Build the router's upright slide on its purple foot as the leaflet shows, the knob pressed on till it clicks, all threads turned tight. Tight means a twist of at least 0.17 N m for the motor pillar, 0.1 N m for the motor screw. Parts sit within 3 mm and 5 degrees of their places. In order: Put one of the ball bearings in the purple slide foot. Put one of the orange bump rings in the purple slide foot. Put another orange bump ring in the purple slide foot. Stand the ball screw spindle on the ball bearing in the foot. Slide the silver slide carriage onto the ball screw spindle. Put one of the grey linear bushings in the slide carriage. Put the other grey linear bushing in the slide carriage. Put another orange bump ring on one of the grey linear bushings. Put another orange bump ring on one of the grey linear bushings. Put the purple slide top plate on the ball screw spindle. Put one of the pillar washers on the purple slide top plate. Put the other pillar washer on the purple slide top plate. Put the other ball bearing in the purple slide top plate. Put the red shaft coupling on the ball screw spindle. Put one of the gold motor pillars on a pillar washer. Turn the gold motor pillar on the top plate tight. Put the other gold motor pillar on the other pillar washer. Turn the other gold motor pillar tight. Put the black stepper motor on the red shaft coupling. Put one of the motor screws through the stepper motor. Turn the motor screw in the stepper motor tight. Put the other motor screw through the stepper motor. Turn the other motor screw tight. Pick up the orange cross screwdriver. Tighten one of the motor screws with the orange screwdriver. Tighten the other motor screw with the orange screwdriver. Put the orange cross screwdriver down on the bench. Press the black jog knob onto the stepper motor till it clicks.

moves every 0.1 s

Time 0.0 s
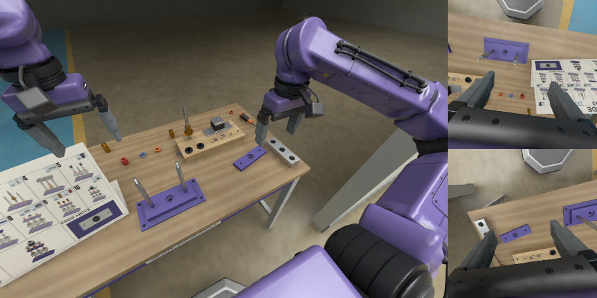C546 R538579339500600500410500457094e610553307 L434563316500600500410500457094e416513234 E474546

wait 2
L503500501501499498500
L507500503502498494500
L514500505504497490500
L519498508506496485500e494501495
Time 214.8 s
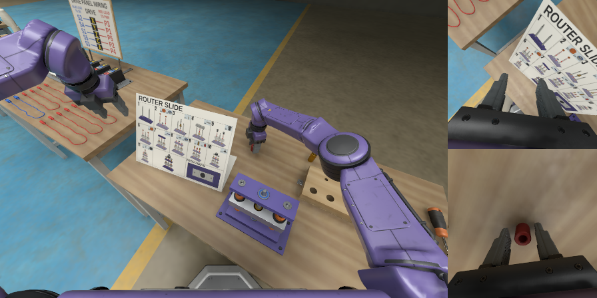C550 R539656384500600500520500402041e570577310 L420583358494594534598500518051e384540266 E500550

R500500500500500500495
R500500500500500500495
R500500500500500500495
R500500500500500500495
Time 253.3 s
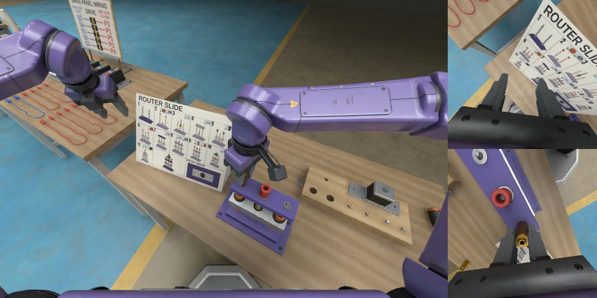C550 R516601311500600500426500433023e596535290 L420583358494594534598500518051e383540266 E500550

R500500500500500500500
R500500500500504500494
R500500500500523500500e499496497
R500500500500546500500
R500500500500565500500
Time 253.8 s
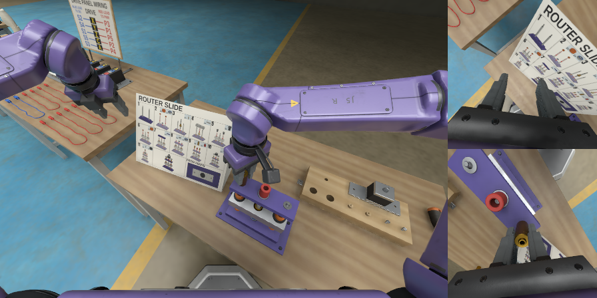C550 R516601311500600500411500454023e596534290 L420583358494594534598500518051e383539266 E500550

R500500500500575500500
R500500500500578500500
R500500500500580500500
R500500500500580499500
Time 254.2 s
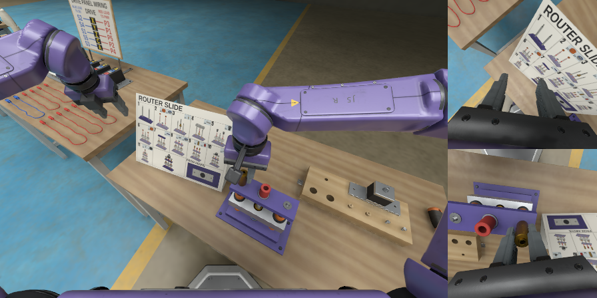C550 R516601311500600500405500531023e596533289 L420583358494594534598500518051e383539266 E500550

R500500500500581499500
R500500500500581499500
R500500500500581499500
R500500500500581499500
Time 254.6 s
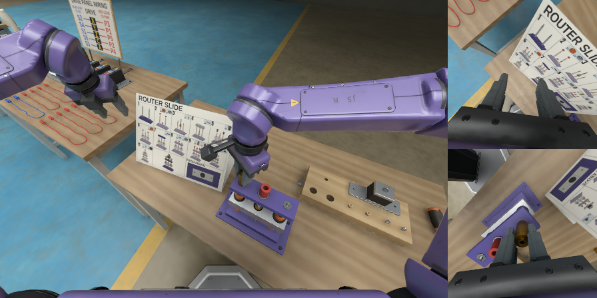C550 R516601311500600500459500591023e595532289 L420583358494594534598500518051e384539266 E500550

R500500500500581499500
R500500500500581500500
R499500500500581500500
R499500500500580500500
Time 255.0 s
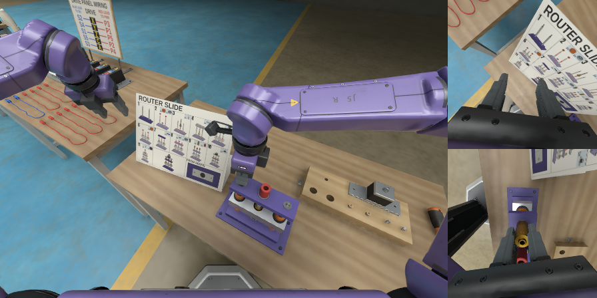C550 R516601311500600500541500591023e595531288 L420583358494594534598500518051e384539266 E500550

R500500500500580500500e497493496
R500500500500580500500
R500500500500581499500
R500500500500581499500
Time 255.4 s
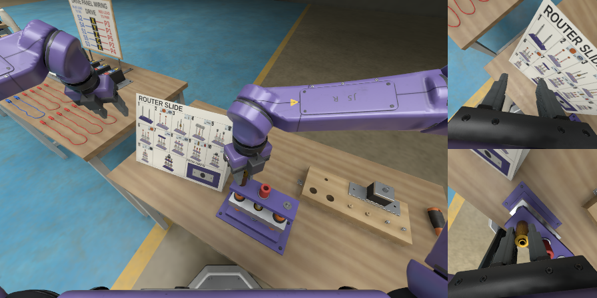C550 R516601311500600500595500532023e595530287 L420583358494594534598500518051e384540266 E500550

R500500500500581499500
R500500500500581499500
R500500500500581499500
R500500500500581499500
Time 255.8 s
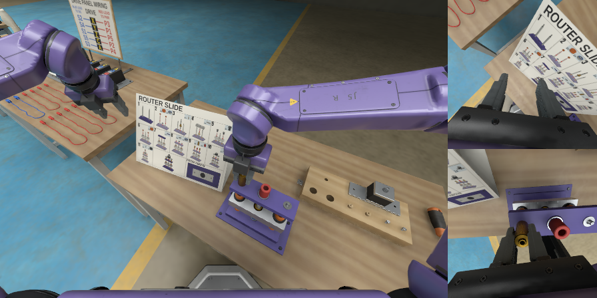C550 R516601311500600500587500451023e594528286 L420583358494594534598500518051e384540266 E500550

R500500500500581499500
R500500500500581499500
R500500500500581499500
R500500500500580499500e494490493
